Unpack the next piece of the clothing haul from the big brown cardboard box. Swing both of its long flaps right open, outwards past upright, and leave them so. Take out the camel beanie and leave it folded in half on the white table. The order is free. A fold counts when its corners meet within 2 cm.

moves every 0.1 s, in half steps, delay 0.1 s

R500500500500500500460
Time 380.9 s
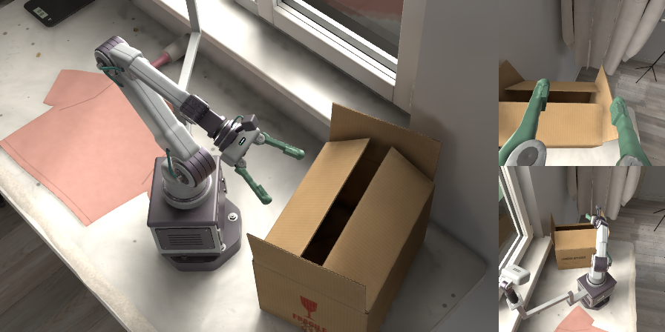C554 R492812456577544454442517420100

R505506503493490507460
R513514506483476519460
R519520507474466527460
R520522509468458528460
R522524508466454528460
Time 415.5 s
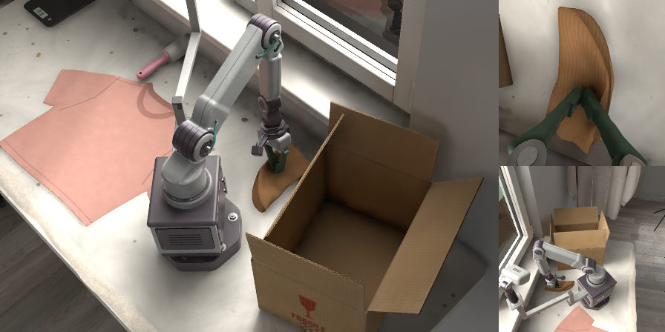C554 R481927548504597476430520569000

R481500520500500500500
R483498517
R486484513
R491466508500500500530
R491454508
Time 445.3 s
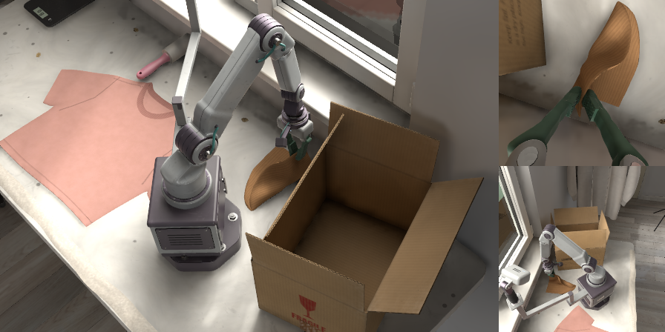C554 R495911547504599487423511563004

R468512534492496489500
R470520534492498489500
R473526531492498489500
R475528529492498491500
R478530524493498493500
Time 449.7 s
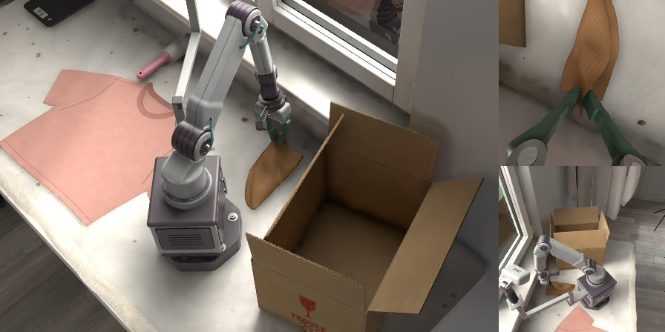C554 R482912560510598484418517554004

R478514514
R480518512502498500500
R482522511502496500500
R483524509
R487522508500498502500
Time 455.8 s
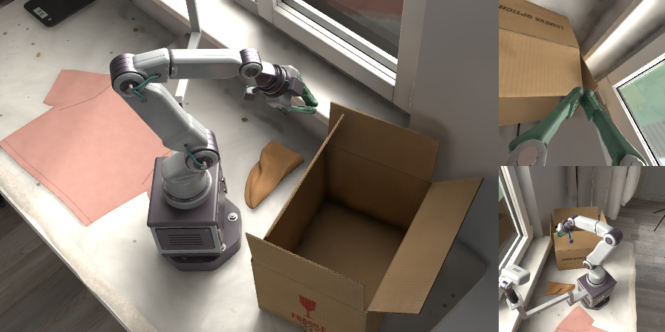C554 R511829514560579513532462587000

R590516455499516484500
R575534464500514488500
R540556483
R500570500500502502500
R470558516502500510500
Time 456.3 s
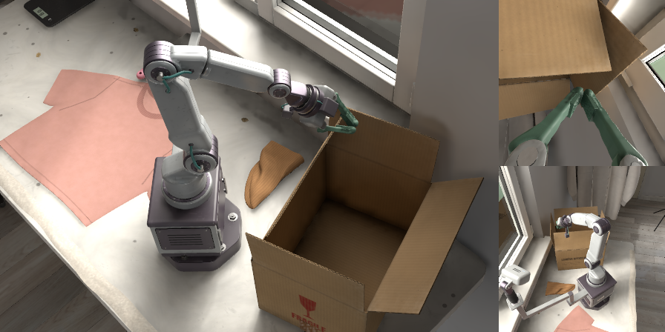C554 R528838506568573506538458582000

R452532525503498516500
R441516531506496519500
R439504533506498519500
R435502536506498521500
R437504536506496521500
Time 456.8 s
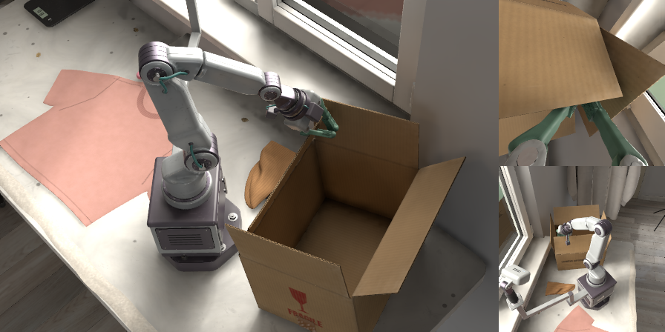C554 R514844514556582509543461582000

R439514533506496519500
R443522531503498518500
R448528528503498518500
R456528524502498514500
R474518515501498508500
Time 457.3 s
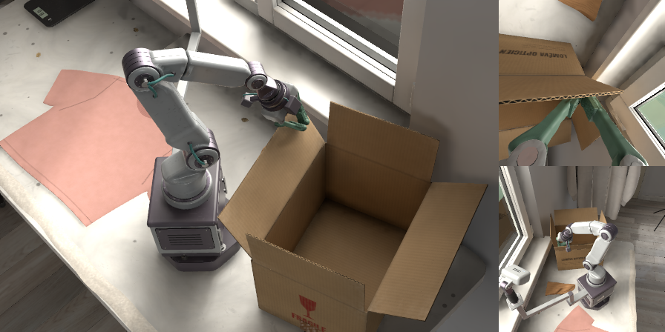C554 R498850522541590513548466581000

hold
hold
hold
R504480499506500487500
R506458499511500470540
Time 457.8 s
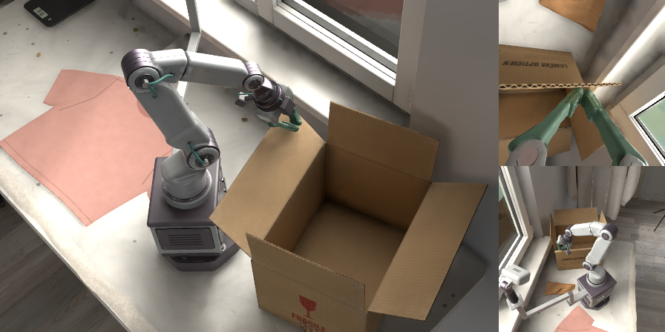C554 R497851523540590514547466581000

R508436501513500459540
R510418500513500459540
R504406501510500476540
R498404502503500493540
R498416502500500502540
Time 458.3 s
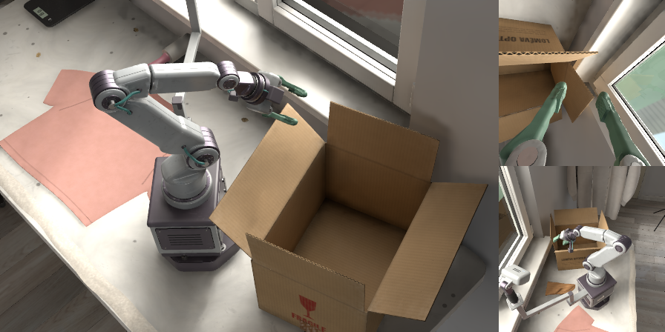C554 R498829523564573523534446576065

R498436502
R498466502498500502500
hold
hold
hold
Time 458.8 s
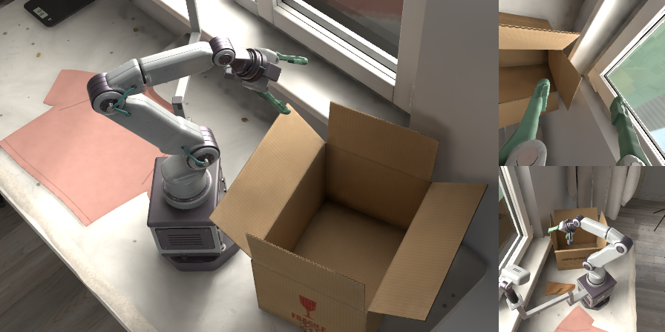C554 R497818523563574522535447577100

hold
hold
hold
hold
hold
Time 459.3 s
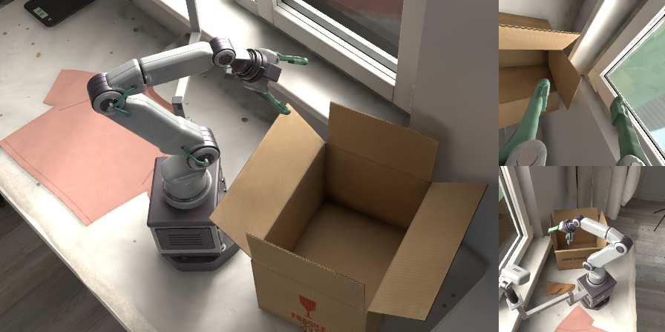C554 R497818523563574522536447577100

hold
hold
hold
hold
hold
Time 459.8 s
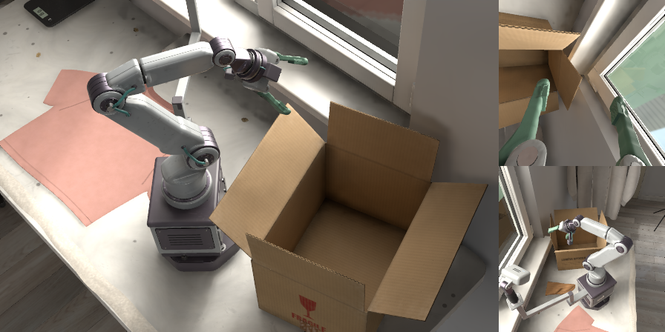C554 R497818523563574522536447577100

done
